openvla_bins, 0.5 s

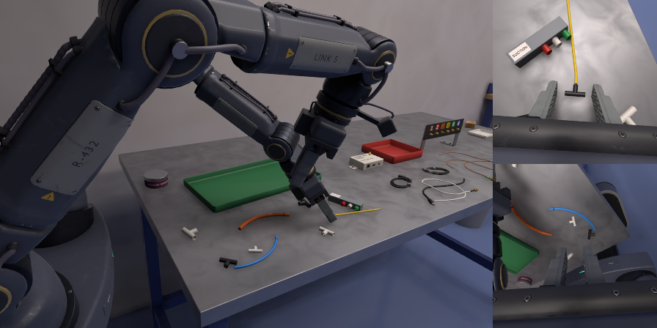R 92 21 583, -37 81 45, -14 43 -89, 20. L 201 116 808, 55 74 38, 11 39 -92, 46. Camera 427, 3 -92 -38

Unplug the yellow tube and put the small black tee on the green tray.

128 128 128 128 128 128 47 128 129 128 128 128 128 0
